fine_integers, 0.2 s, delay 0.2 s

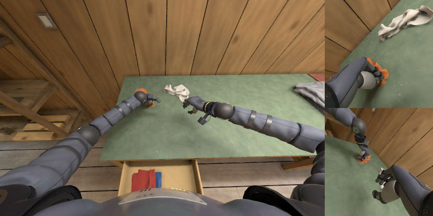R 523 -152 933, 27 21 -94, 76 56 34, 24, tips 15 27 124, 21 67 125, 4 66 125, -12 67 121, -27 69 109. L 656 92 815, 2 0 -100, -98 18 -2, 0, tips 14 -47 123, 22 -49 125, 4 -46 125, -13 -47 122, -28 -49 110. Base. Head 0 52. Camera 125 0 1453, 62 0 -79, 0 -100 0
52281,-15152,93261,13313,26367,4725,2402,1529,2742,12437,2087,6656,12546,410,6633,12510,-1210,6688,12143,-2742,6879,10888,65581,9157,81467,-20002,23996,-234,0,1395,-4679,12304,2196,-4945,12536,447,-4598,12478,-1287,-4701,12189,-2779,-4905,10956,0,0,0,5,9069

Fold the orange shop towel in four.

52326,-15161,93222,13315,26369,4723,2399,1525,2765,12433,2088,6676,12553,408,6624,12509,-1207,6692,12140,-2730,6916,10972,65607,9130,82302,-20001,24001,-240,0,1928,-7558,10706,1879,-3002,11660,472,-3804,11977,-1285,-4727,12185,-2770,-4948,10915,-7,0,-1,-1,9068
